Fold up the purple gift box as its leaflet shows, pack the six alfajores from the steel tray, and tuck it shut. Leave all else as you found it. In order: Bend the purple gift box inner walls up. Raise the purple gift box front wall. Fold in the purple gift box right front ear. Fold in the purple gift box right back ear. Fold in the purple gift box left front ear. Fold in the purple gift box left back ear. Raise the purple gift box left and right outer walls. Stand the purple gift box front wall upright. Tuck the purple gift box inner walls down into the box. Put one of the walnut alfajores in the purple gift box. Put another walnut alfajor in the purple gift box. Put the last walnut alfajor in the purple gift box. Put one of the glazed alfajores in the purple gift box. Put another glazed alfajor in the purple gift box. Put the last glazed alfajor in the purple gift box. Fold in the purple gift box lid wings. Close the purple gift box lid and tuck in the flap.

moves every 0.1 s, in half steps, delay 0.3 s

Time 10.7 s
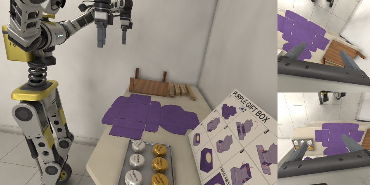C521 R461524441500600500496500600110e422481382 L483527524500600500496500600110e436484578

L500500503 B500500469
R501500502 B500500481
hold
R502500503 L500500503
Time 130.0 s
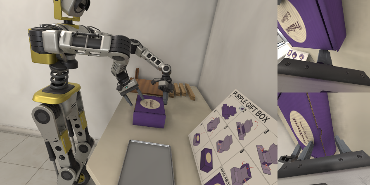C521 R510605483558581495419558507069e485523425 L552606487501582442560546565000e495533554

R493444490501500502503e497456482 L508430529501500502510
R496428481500500500500e495442472 L507412537502500499508
R497430468500500503509 L499416540503500498520
R502440437501500504500 L488430548508498494500
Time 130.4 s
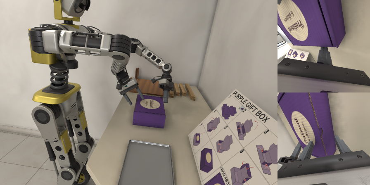C521 R509599482557582495419557507072e485518423 L553598490500582442560546566011e494529557

R506448409499500506510 L477446554513498491537e473438559
R507454394500500507500 L470456554515496489500e468440558
R508456391500500507510 L468458555515496489526e464442553
R508458391500500507500 L467460556516498488500
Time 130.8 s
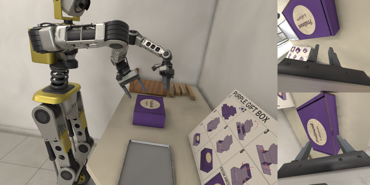C521 R509586469555583495417555507091e480507408 L550583500505585447561539569058e490516569

R508458391500500507509 L468460555516498488526
R508458391501500509500 L468460555515498489500e454474553
R506462399500500507500 L470464551515498489500e456484549
R503476439499500506500 L482478533510498493500e473488527
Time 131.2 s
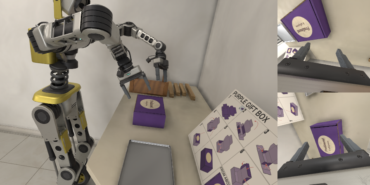C521 R511576446550586496414550507110e466501383 L543574512514589458562525574110e482504580

R502492479
hold
hold
hold
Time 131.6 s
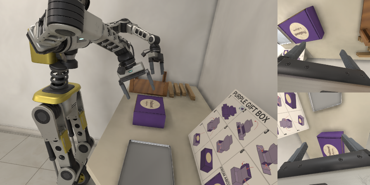C521 R511571432547588497412547507110e454499372 L539569520520591464562516576110e476502586

hold
L500500500
hold
hold
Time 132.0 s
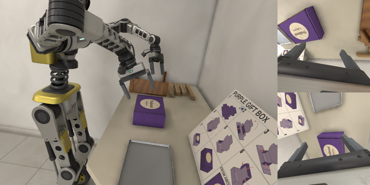C521 R512571432547588497412547507110e455499373 L539569520520591464562517576110e476502586

hold
hold
hold
hold
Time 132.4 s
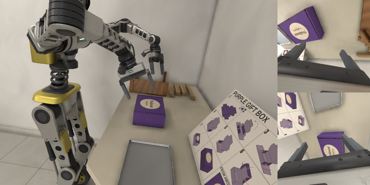C521 R512571432547588496412547507110e455499373 L539569520519591464562517576110e476502586

hold
hold
hold
hold
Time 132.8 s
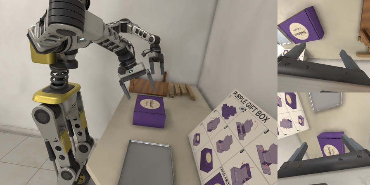C521 R512571432547588496412547507110e455499373 L539569520519591464562517576110e476502586

done
